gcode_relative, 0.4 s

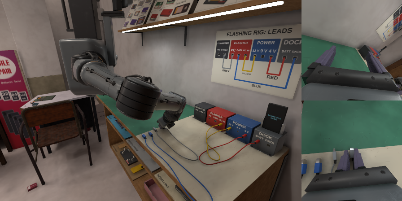R 371 -110 25, -16 68 -72, 86 46 24, 18. L 411 258 104, 98 -19 -7, -13 -87 47, 94. Base. Camera 256 -880 478, 6 93 -36, 100 -8 -3

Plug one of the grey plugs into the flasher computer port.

T1 G91 G1 X3.4 Y1.6 Z0.5 A0.0 B0.0 C0.0 S17.5
